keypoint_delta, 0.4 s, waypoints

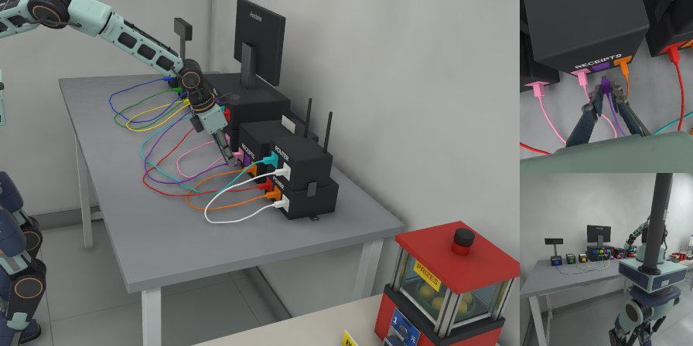R -36 639 1325, 40 90 18, 42 0 -91, 17. Base. Camera 1547, 4 46 89, 100 -8 0

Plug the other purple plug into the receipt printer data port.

R521500508507499487493500518
